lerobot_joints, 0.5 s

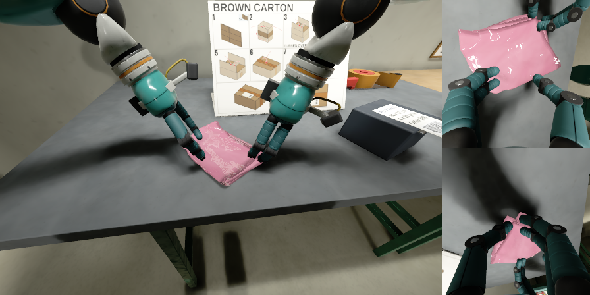R joints 90 59 -100 109 87 -44 -85, 426 -119 19, 5 29 -96, -90 43 8, 11, tips 0 -14 145, 12 13 146, -12 14 146. L joints 82 45 -84 93 101 -51 70, 447 11 32, -9 -46 -88, -97 -18 19, 56, tips 0 37 146, 12 -36 146, -12 -36 146. Torso joints 474. Base. Head -7 40. Camera 191 -10 236, 76 -9 -65, -12 -99 0
{"right_j1.pos": 90.4, "right_j2.pos": 58.6, "right_j3.pos": -100.2, "right_j4.pos": 109.2, "right_j5.pos": 87.1, "right_j6.pos": -44.2, "right_j7.pos": -85.0, "right_grip.pos": 8, "right_thumb_x.pos": 0.0, "right_thumb_y.pos": -14.4, "right_thumb_z.pos": 145.4, "right_index_x.pos": 11.5, "right_index_y.pos": 12.9, "right_index_z.pos": 146.5, "right_middle_x.pos": -11.5, "right_middle_y.pos": 13.5, "right_middle_z.pos": 146.4, "left_j1.pos": 82.2, "left_j2.pos": 44.7, "left_j3.pos": -83.7, "left_j4.pos": 92.5, "left_j5.pos": 101.1, "left_j6.pos": -51.5, "left_j7.pos": 69.5, "left_grip.pos": 44, "left_thumb_x.pos": 0.0, "left_thumb_y.pos": 36.8, "left_thumb_z.pos": 145.6, "left_index_x.pos": 11.5, "left_index_y.pos": -35.7, "left_index_z.pos": 146.5, "left_middle_x.pos": -11.5, "left_middle_y.pos": -36.2, "left_middle_z.pos": 146.5, "t1.pos": 474.4, "forward.pos": 0.0, "left.pos": 0.0, "turn_left.pos": 0.0, "pan.pos": -7.1, "tilt.pos": 40.4}

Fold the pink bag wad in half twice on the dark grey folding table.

{"right_j1.pos": 90.0, "right_j2.pos": 58.4, "right_j3.pos": -100.1, "right_j4.pos": 108.8, "right_j5.pos": 88.0, "right_j6.pos": -44.3, "right_j7.pos": -85.8, "right_grip.pos": 0, "right_thumb_x.pos": 0.0, "right_thumb_y.pos": 8.3, "right_thumb_z.pos": 135.5, "right_index_x.pos": 11.5, "right_index_y.pos": -4.4, "right_index_z.pos": 139.5, "right_middle_x.pos": -11.5, "right_middle_y.pos": -3.9, "right_middle_z.pos": 139.3, "left_j1.pos": 82.2, "left_j2.pos": 44.7, "left_j3.pos": -83.6, "left_j4.pos": 92.4, "left_j5.pos": 101.2, "left_j6.pos": -51.6, "left_j7.pos": 69.4, "left_grip.pos": 45, "left_thumb_x.pos": 0.0, "left_thumb_y.pos": 37.0, "left_thumb_z.pos": 145.6, "left_index_x.pos": 11.5, "left_index_y.pos": -36.2, "left_index_z.pos": 146.5, "left_middle_x.pos": -11.5, "left_middle_y.pos": -37.6, "left_middle_z.pos": 146.8, "t1.pos": 474.2, "forward.pos": 0.0, "left.pos": -0.1, "turn_left.pos": 0.0, "pan.pos": -7.0, "tilt.pos": 40.3}
